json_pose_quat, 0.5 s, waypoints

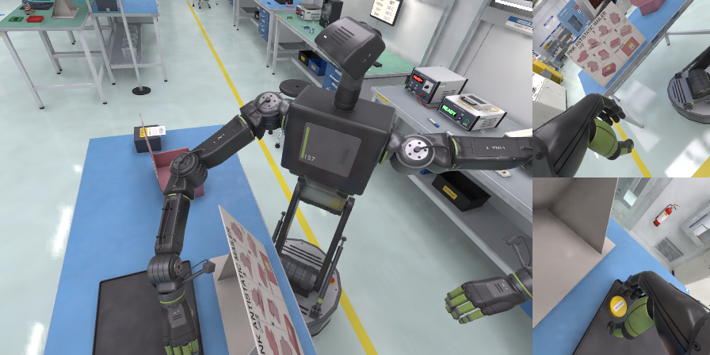R 618 -145 27, 0 0 -100, 66 75 0, 56, tips 15 12 125, 21 82 125, 4 84 125, -12 84 122, -28 86 109. L 263 465 159, 1 0 -100, -48 88 -1, 40, tips 15 -19 125, 21 -74 125, 4 -75 125, -12 -75 121, -28 -77 109. Base. Camera 787 94 855, -68 -28 -67, -44 90 8
{"right": {"position": [0.618, -0.145, 0.027], "rotation": [0.003, -0.352, -0.936, -0.001], "gripper": 0.056, "thumb": [0.015, 0.012, 0.125], "index": [0.021, 0.082, 0.125], "middle": [0.004, 0.084, 0.125], "ring": [-0.012, 0.084, 0.122], "little": [-0.028, 0.086, 0.109]}, "left": {"position": [0.263, 0.465, 0.159], "rotation": [0.006, -0.247, 0.969, -0.003], "gripper": 0.040, "thumb": [0.015, -0.019, 0.125], "index": [0.021, -0.074, 0.125], "middle": [0.004, -0.075, 0.125], "ring": [-0.012, -0.075, 0.121], "little": [-0.028, -0.077, 0.109]}, "base": [0.000, 0.000, 0.000]}

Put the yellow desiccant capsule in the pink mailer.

{"right": {"position": [0.619, -0.145, 0.016], "gripper": 0.058, "thumb": [0.015, 0.010, 0.125], "index": [0.021, 0.083, 0.125], "little": [-0.027, 0.086, 0.110]}, "left": {"index": [0.021, -0.073, 0.126], "little": [-0.027, -0.077, 0.109]}}
